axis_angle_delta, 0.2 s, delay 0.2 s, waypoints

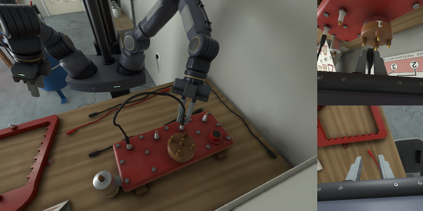R 458 -130 271, -1 -34 -94, -100 1 0, 34. L 599 338 217, 58 -31 -76, 48 88 0, 14. Base. Camera 884 230 628, -65 7 -76, 11 99 -1

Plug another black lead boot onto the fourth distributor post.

right position: 0.0 0.0 0.0; rotation: 0.73 -0.34 -0.59 0.9
left position: 6.8 -1.7 -0.8; rotation: -0.49 -0.85 -0.18 9.8; gripper: 0.0
base: 0.0 0.0 0.0
